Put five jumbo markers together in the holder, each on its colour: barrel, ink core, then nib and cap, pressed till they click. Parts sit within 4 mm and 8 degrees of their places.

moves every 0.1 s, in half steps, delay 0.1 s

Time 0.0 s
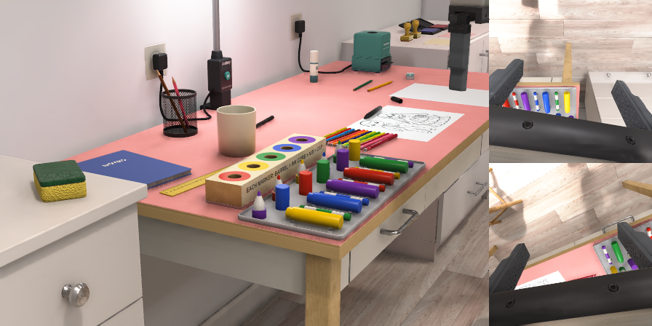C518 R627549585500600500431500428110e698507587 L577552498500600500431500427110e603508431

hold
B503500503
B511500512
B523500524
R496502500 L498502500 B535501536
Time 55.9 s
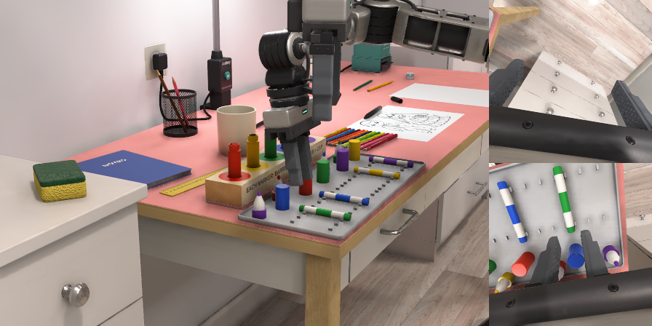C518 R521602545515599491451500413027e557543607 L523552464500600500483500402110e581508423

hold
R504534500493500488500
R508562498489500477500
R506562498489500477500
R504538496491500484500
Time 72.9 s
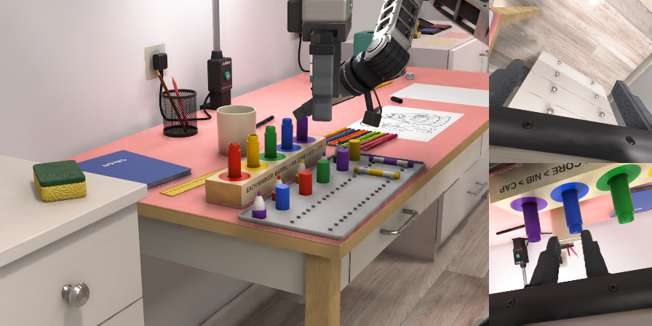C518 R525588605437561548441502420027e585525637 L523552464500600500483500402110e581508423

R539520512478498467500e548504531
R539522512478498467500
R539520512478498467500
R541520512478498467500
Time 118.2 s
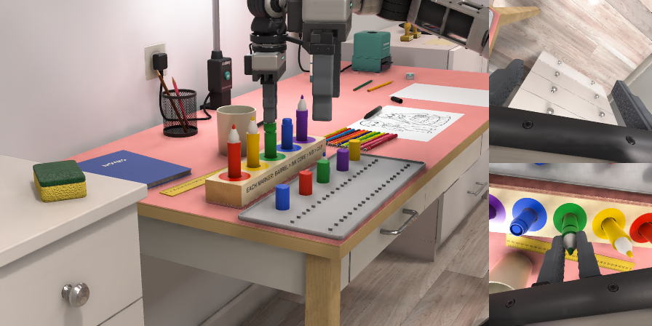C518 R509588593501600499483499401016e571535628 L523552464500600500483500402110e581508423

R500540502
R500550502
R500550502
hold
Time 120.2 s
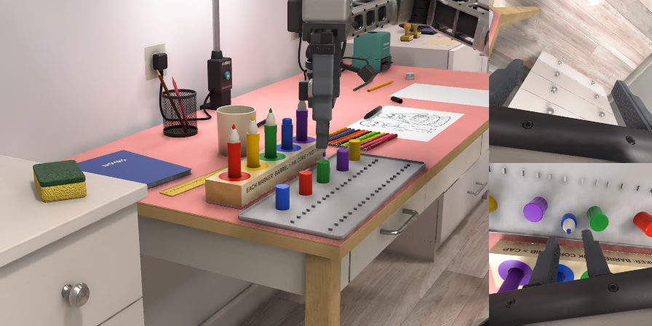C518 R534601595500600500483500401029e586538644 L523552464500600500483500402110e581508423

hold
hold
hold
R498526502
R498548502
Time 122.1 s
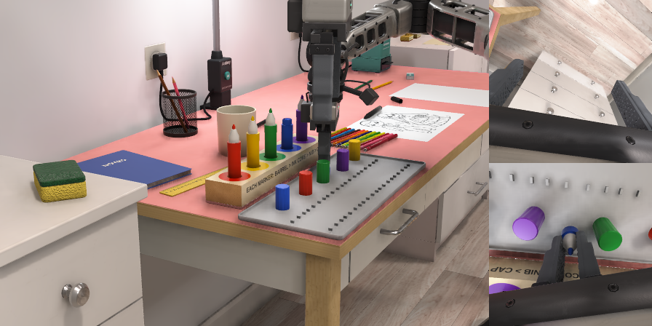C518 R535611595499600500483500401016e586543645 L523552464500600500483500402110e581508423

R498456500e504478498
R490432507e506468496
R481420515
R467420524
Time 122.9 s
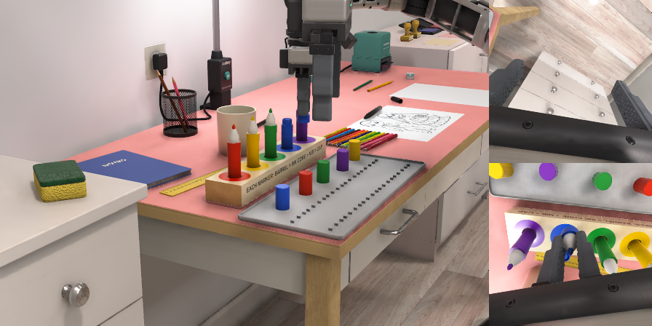C518 R525587602500600499483499401016e585534642 L523552464500600500483500402110e581508423

R463488526
R479500515
R492502504
hold
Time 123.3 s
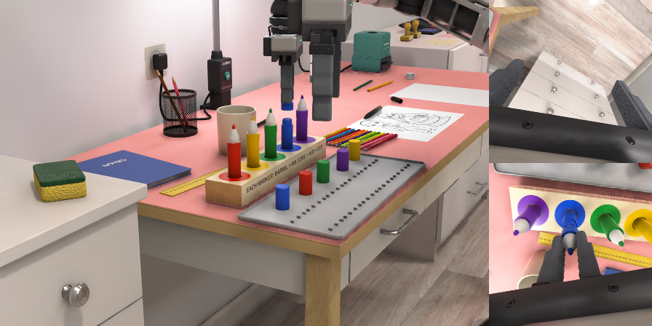C518 R517582607500600500483500401016e582533639 L523552464500600500483500402110e581508423

hold
R500516502
R500528502
R500526502e498502500
R500514500
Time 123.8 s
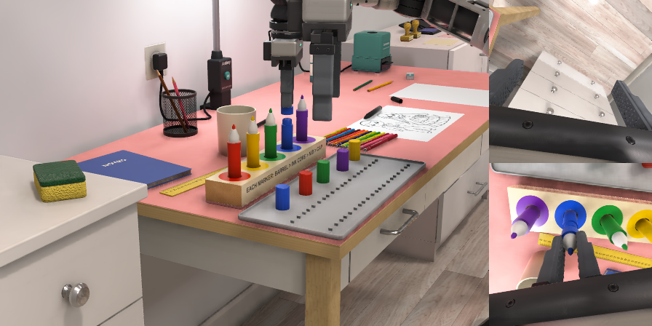C518 R517585608500600500483500401016e582535639 L523552464500600500483500402110e581508423

R500508498
R500510500
R500508500
hold
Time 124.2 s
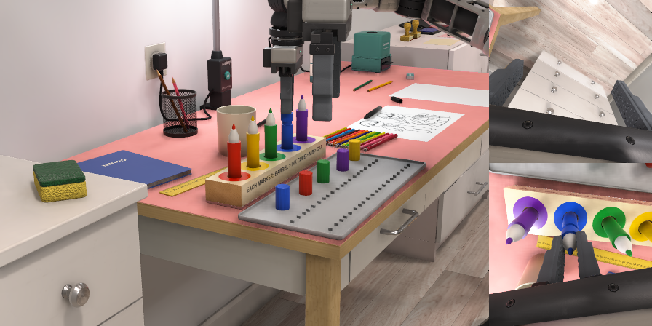C518 R517588608500600500483500401016e582535640 L523552464500600500483500402110e581508423

hold
R500518500
R500534500
R500538500
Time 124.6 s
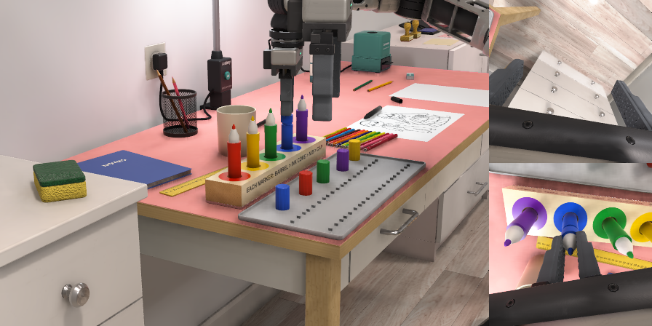C518 R517589608499600500483500401016e582535640 L523552464500600500483500402110e581508423

R500544502500498498500
R500546502
hold
hold
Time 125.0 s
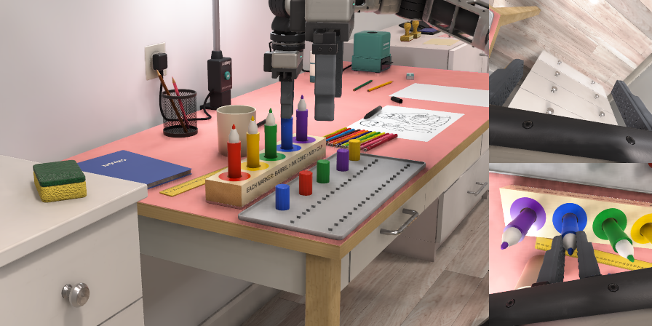C518 R517590607498600500484500401016e582536640 L523552464500600500482500402110e581508423

hold
R500524504500500496504
R502504504500500496513
R500500502
R504496500
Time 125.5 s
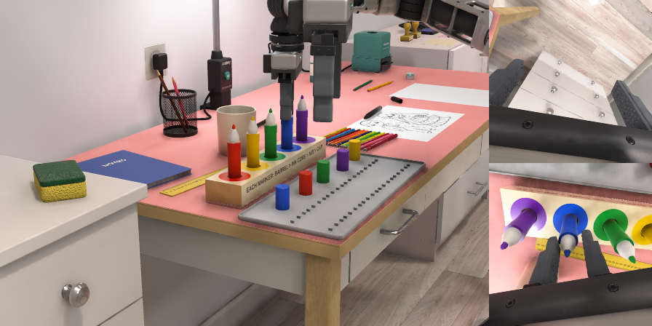C518 R517590608500600500484500401028e582536640 L523552464500600500483500402110e581509423

R522494495
R542494494
R563506488
R577524486500500500504e548506533
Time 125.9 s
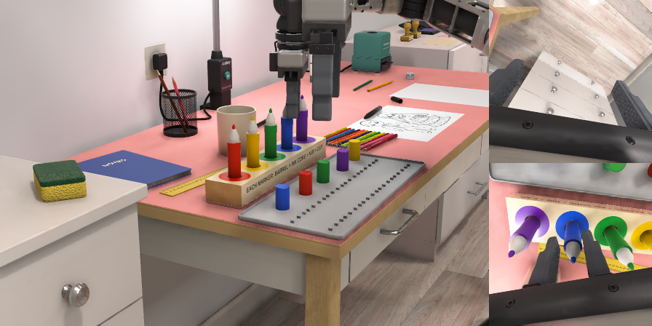C518 R520589607500600500484500401029e585536642 L523552464500600500483500402110e581508423

R579542484e548510531
R575550484
R563546487
R547534489
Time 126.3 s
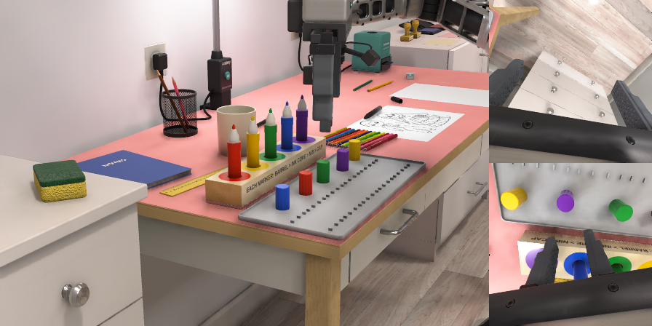C518 R538597604499600501484500401033e594538648 L523552464500600500483500402110e581508423

R526520495
hold
hold
hold
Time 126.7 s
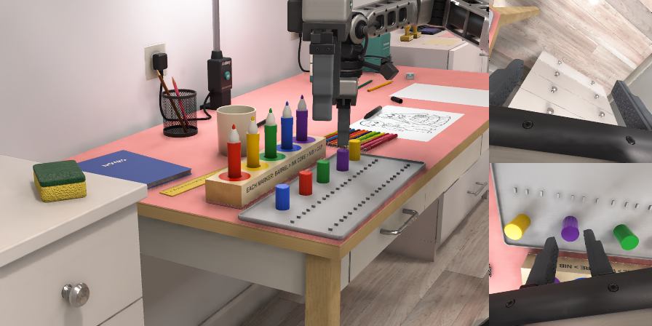C518 R544601602500600500484500401033e598541651 L523552464500600500483500402110e581508423

hold
R500524500
R500546500
R500550502
R500536502
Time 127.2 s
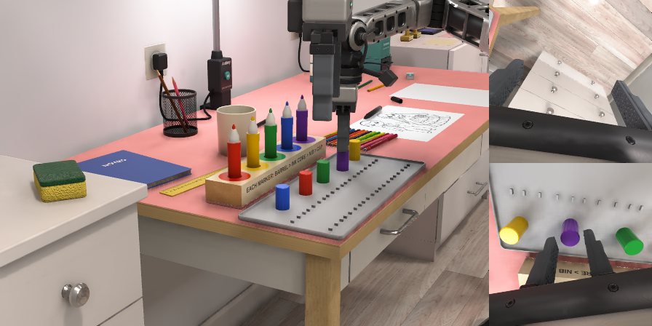C518 R544606602500600500484500401033e597542651 L523552464500600500483500402110e581508423

R500518500
hold
hold
R500500500500500500479
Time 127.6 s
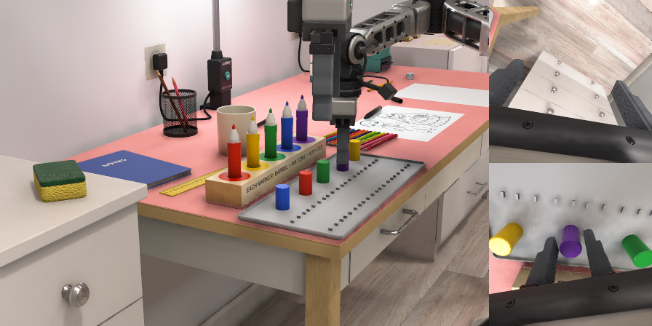C518 R544611603500600500484500401033e597544651 L523552464500600500483500402110e581508423

R500502500
hold
hold
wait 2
R498474502
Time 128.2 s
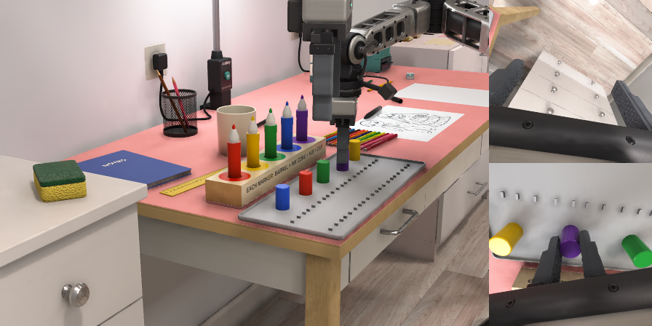C518 R544611603500600500484500401023e597544651 L523552464500600500483500402110e581508423

R494444508
R483420523e512470499
R472410538e510466497
R466402544
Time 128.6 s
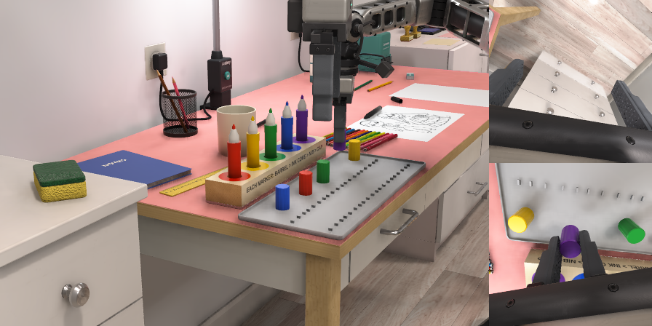C518 R542598606500600500484500401023e598541651 L523552464500600500483500402110e581508423

R464404546
R461410548
R455422549
R448456543
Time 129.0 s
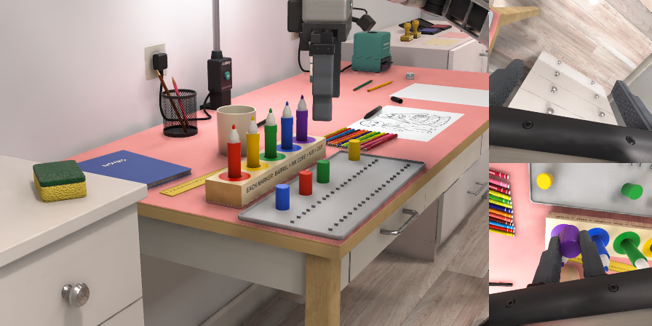C518 R534578616500600500484500401023e598535649 L523552464500600500483500402110e581508423

R448492535
R467508522
R488504509
hold
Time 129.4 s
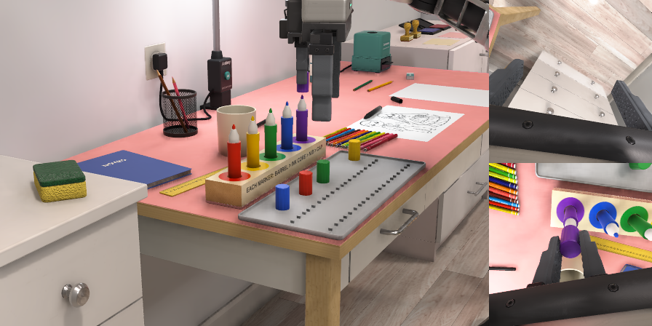C518 R525576622500600500484500401023e592533646 L523552464500600500483500402110e581508423

R500500500
R500504500
R500516500
R498532500e504506504
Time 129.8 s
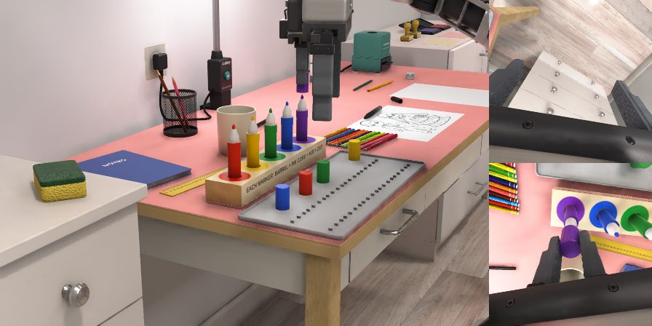C518 R525576622500600500484500401023e592533646 L523552464500600500483500402110e581508423

R498542502e504508504
R500542500
R500540500
R500536500
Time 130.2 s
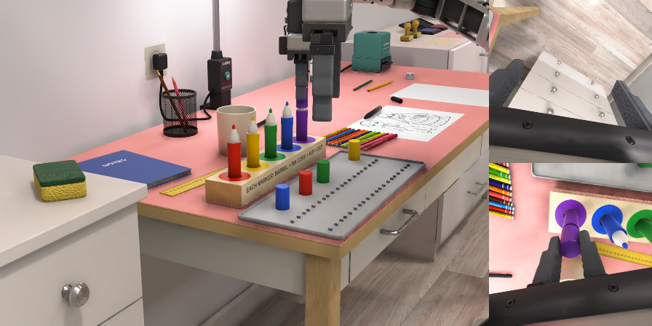C518 R525584622500600500484500401023e593535647 L523552464500600500483500402110e581508423

R500536500
R500544502
hold
R500546504
